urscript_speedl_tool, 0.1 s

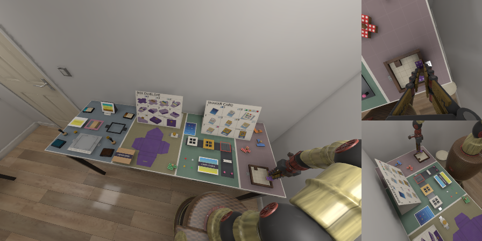R 614 859 216, 0 100 0, 87 0 -48, 12. Base. Camera 926, 0 78 62, 100 0 0

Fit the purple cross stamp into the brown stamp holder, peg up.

speedl(in_tool([0.001, -0.006, -0.001, 0.00, 0.00, 0.00]), a=5)
rq_move(254)
set_base([0.000, 0.000, 0.00])
